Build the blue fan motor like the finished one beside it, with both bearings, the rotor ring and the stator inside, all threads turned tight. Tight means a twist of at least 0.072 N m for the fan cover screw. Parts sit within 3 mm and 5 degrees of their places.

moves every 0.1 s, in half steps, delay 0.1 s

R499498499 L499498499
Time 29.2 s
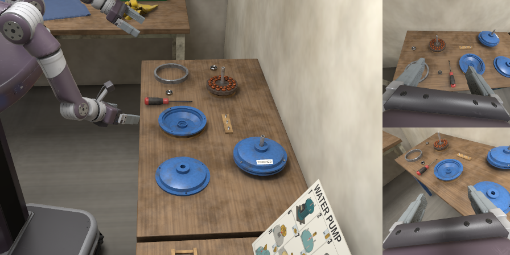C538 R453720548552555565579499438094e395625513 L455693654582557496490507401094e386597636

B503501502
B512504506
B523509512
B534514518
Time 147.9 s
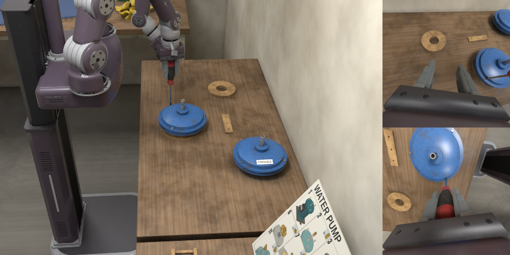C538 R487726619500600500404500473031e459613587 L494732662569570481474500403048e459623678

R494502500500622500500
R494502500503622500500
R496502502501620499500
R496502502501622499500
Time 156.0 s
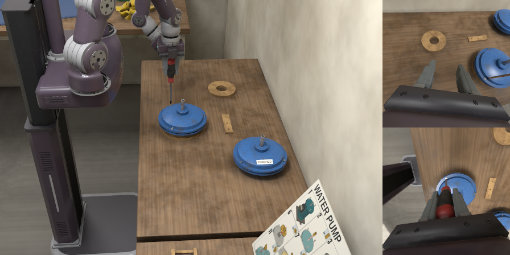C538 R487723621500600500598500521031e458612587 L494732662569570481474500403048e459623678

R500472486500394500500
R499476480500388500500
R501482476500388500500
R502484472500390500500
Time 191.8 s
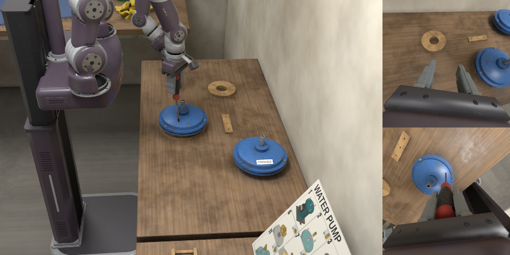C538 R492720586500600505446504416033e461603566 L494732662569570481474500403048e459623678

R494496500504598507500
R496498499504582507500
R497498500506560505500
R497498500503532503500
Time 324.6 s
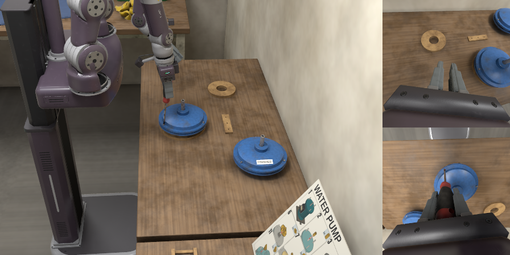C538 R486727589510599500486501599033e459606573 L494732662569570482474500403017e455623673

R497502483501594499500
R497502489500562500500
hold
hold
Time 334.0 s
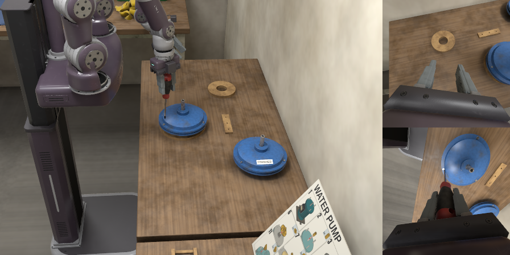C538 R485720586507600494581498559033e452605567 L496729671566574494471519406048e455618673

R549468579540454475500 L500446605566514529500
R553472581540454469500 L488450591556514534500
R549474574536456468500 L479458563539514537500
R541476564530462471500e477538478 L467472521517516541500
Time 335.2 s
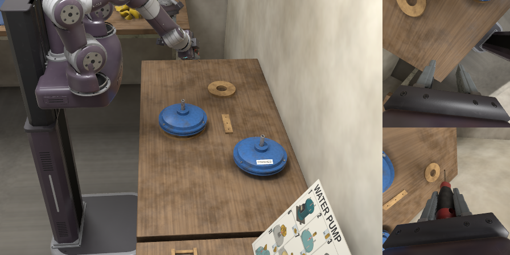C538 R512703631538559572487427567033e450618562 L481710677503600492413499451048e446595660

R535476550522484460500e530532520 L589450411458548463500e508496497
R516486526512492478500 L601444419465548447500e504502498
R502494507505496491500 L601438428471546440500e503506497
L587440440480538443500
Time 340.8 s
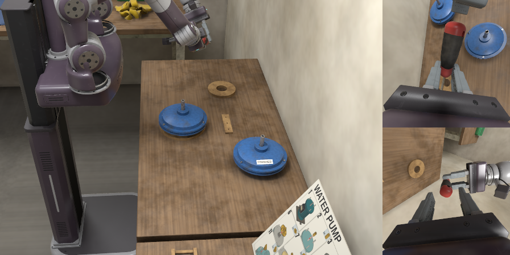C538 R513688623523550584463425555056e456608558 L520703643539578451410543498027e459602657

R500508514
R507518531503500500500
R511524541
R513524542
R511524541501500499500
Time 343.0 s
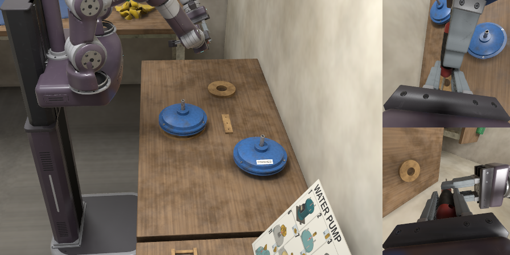C538 R518697639523549584462425554033e464617568 L520703643539578451410544498027e459602657

hold
L497498497500500500521
hold
hold
hold
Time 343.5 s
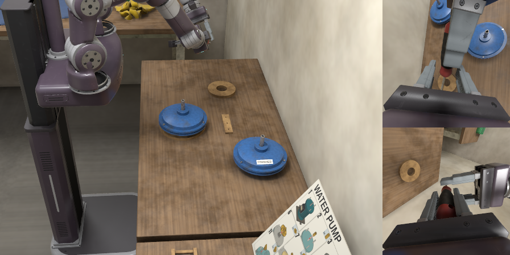C538 R518698639523549584463424554033e464618568 L520703643539578451410544498048e459602657

L493488504
L486472515
L482462522
L481460523
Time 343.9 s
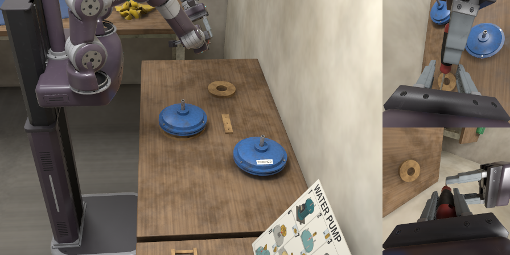C538 R518698639523549584463424554033e464618568 L518699645539578451410544498048e457600657

L482470516
hold
hold
hold
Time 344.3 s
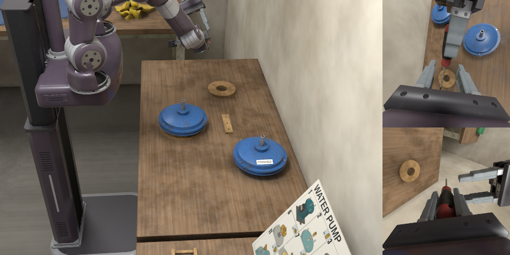C538 R518698639523549584462424554033e464618568 L516694648539578451410544498048e452597657

L499498499
R496498496498498496500 L496500499499498501500
R497504486487488482500 L487514505496484504500
R498510473472474465500 L479532510493468507500
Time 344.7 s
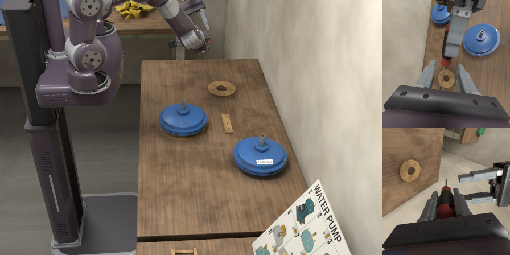C538 R517698639523549584460426554033e464618568 L516695648539578451410543496048e452597657

R496516460458456449500 L471550516488452510500
R494520451449442438500 L464562521482440513500
R496524446446434435500 L460568525479434513500
R496524444444426436500 L455570527476432511500
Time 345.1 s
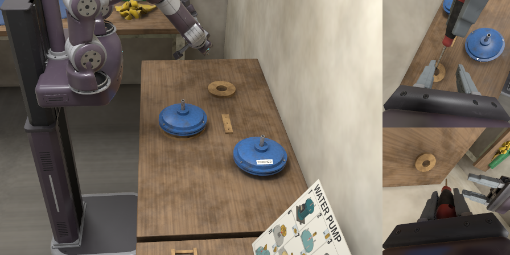C538 R517702630518566573419468549033e463615566 L509707652549577459415533459048e452600660

R496524444445422442500 L457570525475432509500
R496522444446416446500 L458570527473432508500
R496522444448412453500 L458568527472436506500
R494522442451408459500 L461564524472440504500
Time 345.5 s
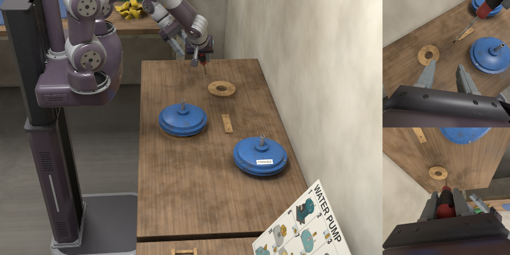C538 R517707618513584553402518496033e463612565 L500722658562573472445515418048e453610665

R494522442452404466500 L468552519476450499500
R494520442453402472500 L476536513482464499500
R494520439456398477500 L487518507492480500500
R494520442459398486500
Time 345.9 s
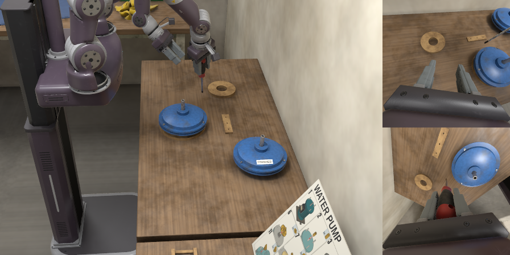C538 R517712607507596528436526428033e465612566 L494732662569570481474500404048e454622673

R493518446460396493500 L497498497500500500500
R495514456463402498500
R495516465475432501500
R496520472487466502500
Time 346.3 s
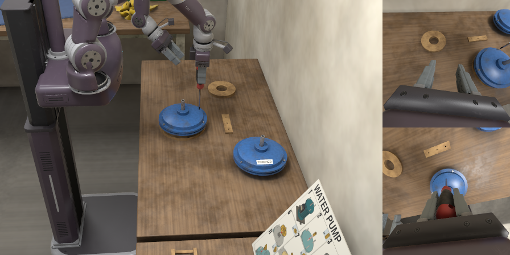C538 R516716597501600503502503400033e468614569 L494732662569570482475500403048e454623673

R495514482496488502500
hold
hold
hold
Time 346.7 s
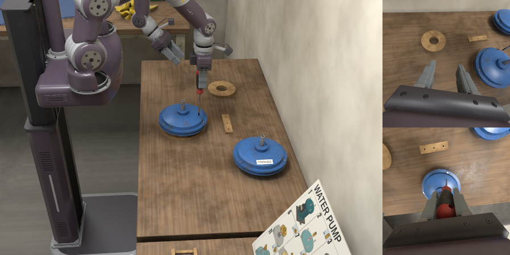C538 R516718594500600500511500401033e470615570 L494732662569570482474500403048e454623673

R508508494
R519518488
R522522488
R518520490
R508518494
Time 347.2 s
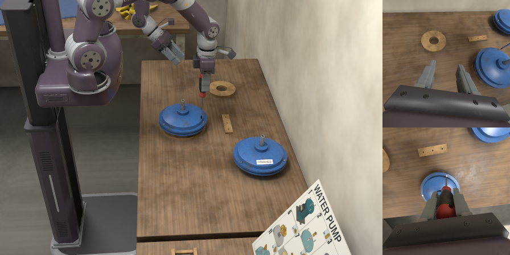C538 R519722592499600500511500401033e473618570 L494732662569570482474500403048e454623673

R500514497
hold
R497502497
hold
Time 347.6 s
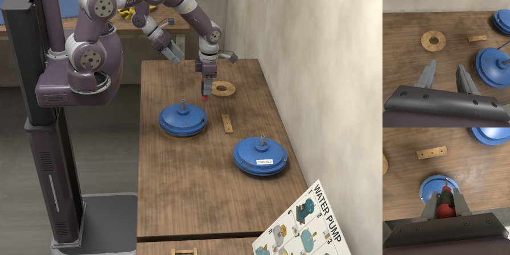C538 R521724592500600500511500401033e474620570 L494732662569570482474500403048e454623673

hold
R496504496500548500500
R496504493499596499500
R493504493499616499500
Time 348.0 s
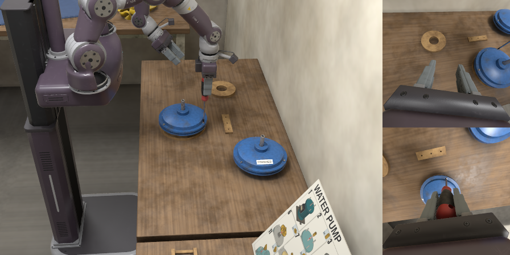C538 R521724592500600500507500400033e475620570 L494732662569570482474500403048e454623673

R493504493500618500500
R491504495500622500500
R493504496499622501500
R491504497499618501500
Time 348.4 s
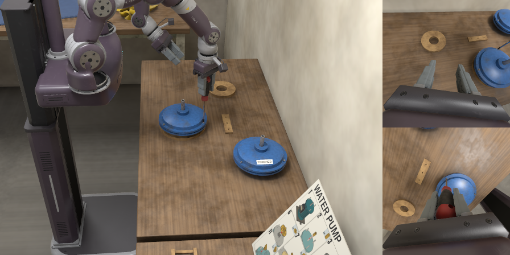C538 R520724591501600500423501437033e474619569 L494732662569570482474500403048e454623673

R490504499499620501500
R492504500500620500500
R492504500501620501500
R493502502501620501500
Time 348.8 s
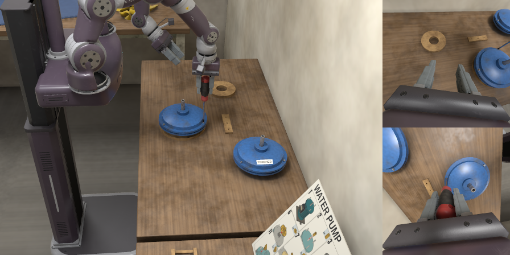C538 R519725591501600499402501518033e474619570 L494732662569570482474500403048e454623673

R493502504501618501500
R495502506501618501500
R496502504503618500500
R497502506503618500500
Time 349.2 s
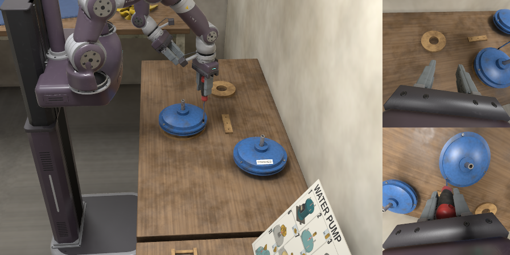C538 R518725591500600499441501581033e474619570 L494732662569570482474500403048e454623673

R499502504501618499500
R500502506501620499500
R502502504501620499500
R503502503501618499500
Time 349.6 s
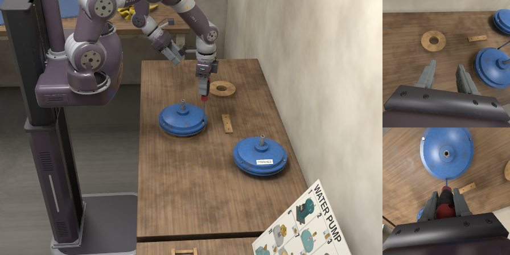C538 R518725593500600499534501594033e474619571 L494732662569570482474500403048e454623673

R504502501503620497500 L499498499
R503502500503618497500
R504502498500618497500
R504502498500618497500
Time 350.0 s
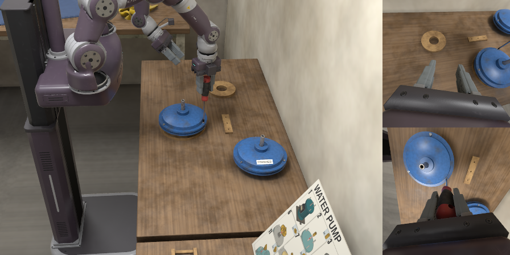C538 R519725593499600499590501544033e475619571 L494732662569570482474500403048e454623673

R504502498500618497500
R504502496500620497500e497508497 Le501500501
R503502494500610497500
R500502494500572497500
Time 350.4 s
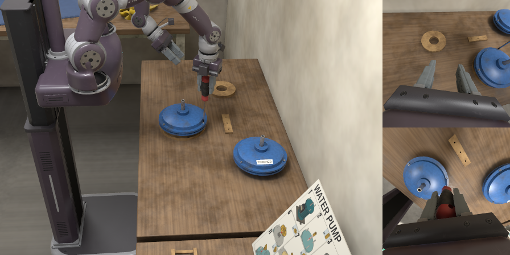C538 R520725593499600500592501461033e475620571 L494732662569570482474500403048e454623673

hold
R500502497499504499500
hold
hold
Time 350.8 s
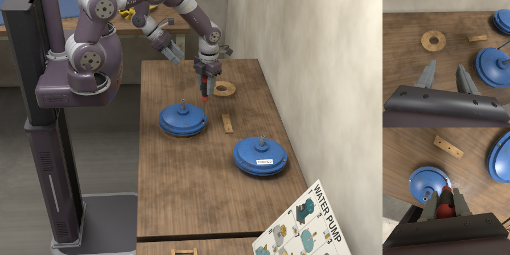C538 R521725593500600500568501426033e475620570 L494732662569570482474500403048e454623673

R497498497500494497500
R497494497500482497500
R499494499499456499500
R497496500500430500500
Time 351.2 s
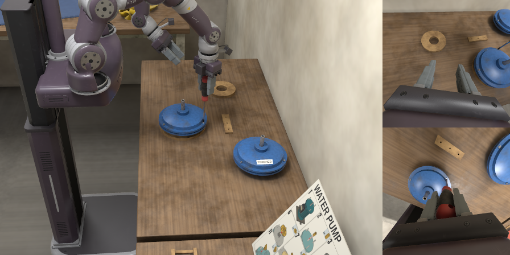C538 R520725593500600500572500430033e475620570 L494732662569570482474500403048e454623673

R496498502500404500500
R494498500501388499500
R494498500501382499500
R494498500501380499500
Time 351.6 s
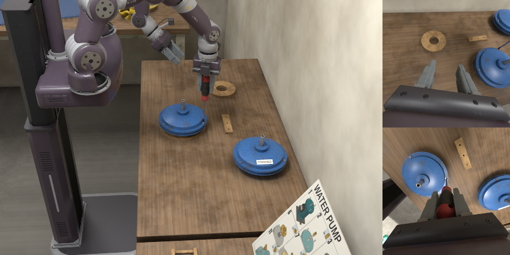C538 R520724593500600500599500489033e474620571 L494732662569570482474500403048e454623673

R493500499500378500500
R494500497501380501500
R494500497501378501500
R496498496503380500500
